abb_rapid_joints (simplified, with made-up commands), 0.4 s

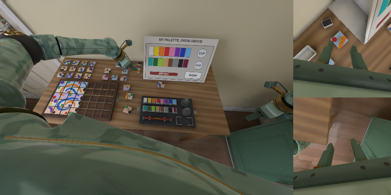R joints 74 71 -88 104 104 -88 21, 420 -397 107, 0 -1 -100, 64 -77 1, 44. L joints 76 50 -98 83 97 -42 -1, 566 261 63, 36 -35 -87, -69 -72 0, 44. Torso joints 366. Base. Camera 117 20 583, 44 15 -88, 31 -95 0
T_ROB_R: MoveAbsJ [74.3,70.9,-88.1,103.8,103.9,-88.4,20.7], v10, fine, tool0;
T_ROB_R: g_MoveTo 43.9;
T_ROB_L: MoveAbsJ [75.5,50.1,-97.6,83.0,96.5,-41.9,-1.0], v10, fine, tool0;
T_ROB_L: g_MoveTo 43.9;
Set_torso [366.2];
Set_base [0.0,0.0,0.0];

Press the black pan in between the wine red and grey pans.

T_ROB_R: MoveAbsJ [74.3,70.9,-88.1,103.9,103.9,-88.4,20.8], v10, fine, tool0;
T_ROB_L: MoveAbsJ [73.0,36.3,-93.9,58.6,103.0,-36.9,-8.0], v300, fine, tool0;
Set_base [0.0,0.2,0.0];
